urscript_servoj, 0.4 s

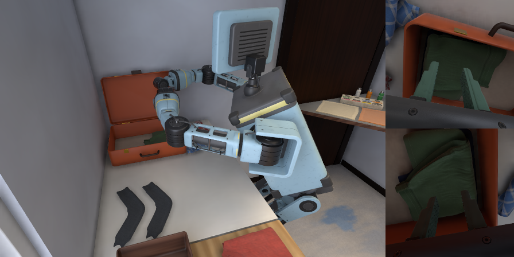R joints 134 29 -102 74 105 -88 -75, 609 -191 175, -2 3 -100, -88 -48 0, 34. L joints 122 0 -83 69 89 -90 9, 549 -82 172, 6 -12 -99, 87 49 -1, 34. Torso joints 368. Base. Camera 177 917 773, 20 -84 -50, -98 -21 -3
servoj([2.3324, 0.5011, -1.7882, 1.2830, 1.8340, -1.5292, -1.3145]) # right
rq_move(176) # right
servoj([2.1352, -0.0073, -1.4446, 1.2078, 1.5518, -1.5646, 0.1531]) # left
rq_move(176) # left
set_torso([0.368])
set_base([0.000, 0.000, 0.0000])

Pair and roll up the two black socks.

servoj([2.3324, 0.4980, -1.7885, 1.2816, 1.8341, -1.5300, -1.3137]) # right
servoj([2.1348, -0.0044, -1.4441, 1.2099, 1.5522, -1.5644, 0.1527]) # left
set_base([0.025, -0.015, 0.1821])
